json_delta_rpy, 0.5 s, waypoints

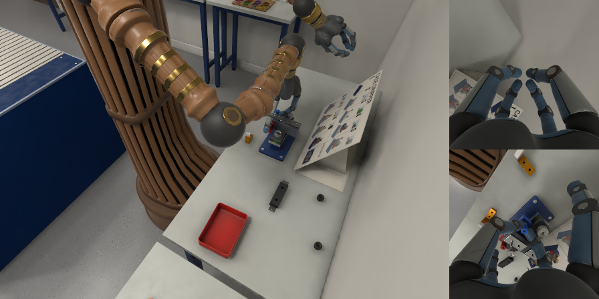R 507 82 120, 0 0 -100, 100 -7 0, 8, tips 0 -13 177, 115 0 177, -1 14 177, -116 0 177. L 674 459 239, 75 27 -60, -10 95 29, 19, tips 0 19 179, 20 0 179, 0 -19 179, -19 0 179. Base. Camera 654 -721 845, -27 57 -78, 90 43 0

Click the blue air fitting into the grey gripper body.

{"right": {"position": {"x": -0.4, "y": 0.6, "z": -1.1}, "rotation": {"roll": 0.1, "pitch": 0.0, "yaw": 0.0}, "grip": 0.06, "thumb": {"thumb_x": 0.0, "thumb_y": -2.4, "thumb_z": 0.0}, "index": {"index_x": 0.3, "index_y": 0.0, "index_z": 0.1}, "middle": {"middle_x": -0.1, "middle_y": 2.4, "middle_z": 0.5}, "ring": {"ring_x": -0.1, "ring_y": -0.1, "ring_z": -0.1}}, "left": {"position": {"x": -0.5, "y": 0.3, "z": -0.1}, "thumb": {"thumb_x": 0.0, "thumb_y": 0.8, "thumb_z": -0.1}, "index": {"index_x": -0.3, "index_y": 0.9, "index_z": 0.0}, "middle": {"middle_x": 0.0, "middle_y": -0.4, "middle_z": 0.2}, "ring": {"ring_x": -0.1, "ring_y": 0.0, "ring_z": 0.0}}, "base": {"forward": -0.2, "left": 0.0, "turn_left": 0.0}}
